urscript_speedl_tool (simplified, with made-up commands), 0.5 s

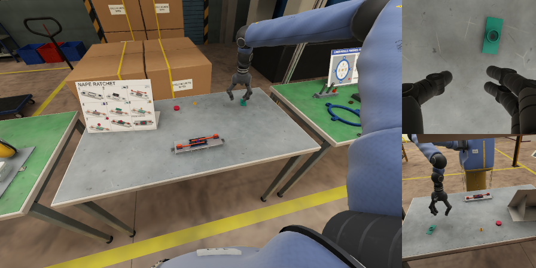R 244 524 843, 7 99 10, 99 -6 -8, 56, tips 0 -40 177, 15 39 178, -15 38 178. Base. Camera 621, 0 72 70, 100 0 0

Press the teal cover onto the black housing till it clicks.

speedl(in_tool([0.145, 0.099, 0.070, 0.08, -0.20, 0.13]), a=5)
rq_move(161)
set_thumb([0.000, 0.000, 0.000])
set_index([0.000, 0.000, 0.000])
set_middle([0.000, 0.000, 0.000])
set_base([0.000, 0.000, 0.000])
